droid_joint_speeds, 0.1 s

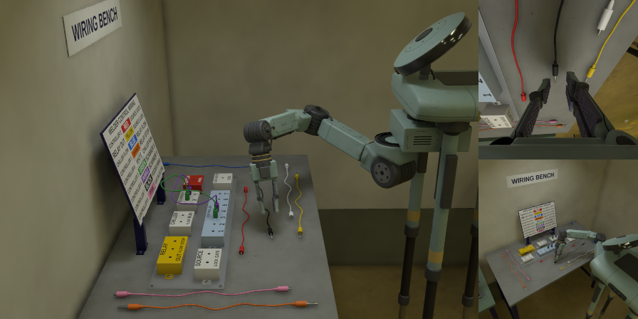R joints 52 103 -76 110 -57 86 144, 637 113 85, -14 30 -94, -98 -15 10, 28. Torso joints 598. Base. Camera 641 1672 877, 5 -93 -37, -100 -4 -3

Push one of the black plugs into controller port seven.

[0.00, -0.11, -0.19, 0.07, -0.14, -0.17, 0.01, 0.76, 0.000, 0.000, 0.000, 0.00]
